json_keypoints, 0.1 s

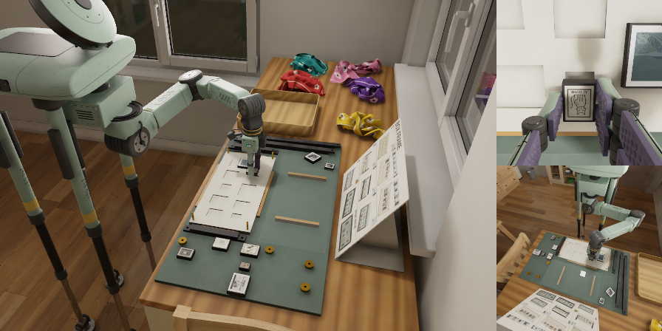R 616 130 71, 0 0 -100, -1 100 0, 30. Base. Camera 909 -988 922, -22 78 -59, 97 26 -2
{"arm": {"points": [615.5, 129.7, 191.3, 615.9, 104.8, 71.3, 615.4, 154.7, 71.3]}, "base": [0.0, 0.0, 0.000]}

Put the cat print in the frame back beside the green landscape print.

{"arm": {"points": [615.3, 129.8, 188.0, 615.7, 109.7, 68.0, 615.3, 149.9, 68.0]}}
